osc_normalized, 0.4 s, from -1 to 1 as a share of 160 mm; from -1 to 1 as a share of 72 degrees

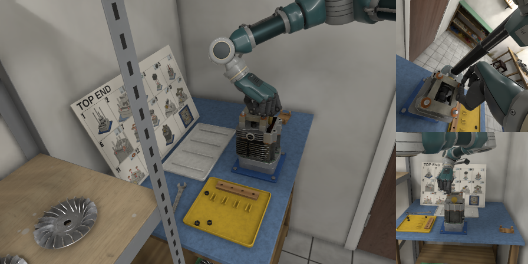R 474 -237 1007, -6 -1 -100, -99 10 6, 2, tips 18 34 106, 19 57 107, 7 44 66, -10 41 59, -22 41 53. Base. Camera 308 440 1443, 41 -72 -57, -90 -43 -10

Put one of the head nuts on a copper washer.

[-0.004, 0.002, -0.002, -0.006, -0.006, -0.505, 1.00, 0.000, 0.000, 0.000, 0.000, 0.000, 0.000, 0.000, 0.000, 0.000, 0.000, 0.000, 0.000, 0.000, 0.000, 0.000, 0.000, 0.000, 0.000]
